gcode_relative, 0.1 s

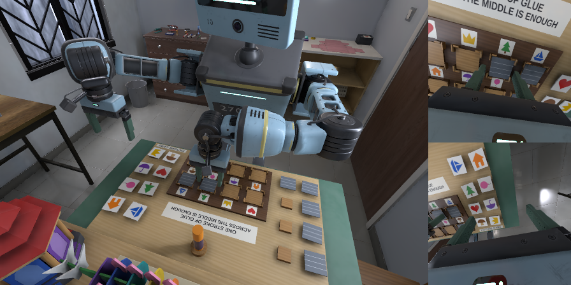R 486 -331 1047, 0 0 -100, 0 -100 0, 110. L 460 -34 907, 0 0 -100, 0 -100 0, 58. Base. Camera 880 101 1434, -74 -22 -64, -30 95 2

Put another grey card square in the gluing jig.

T2 G91 G1 X-6.1 Y16.7 Z1.2
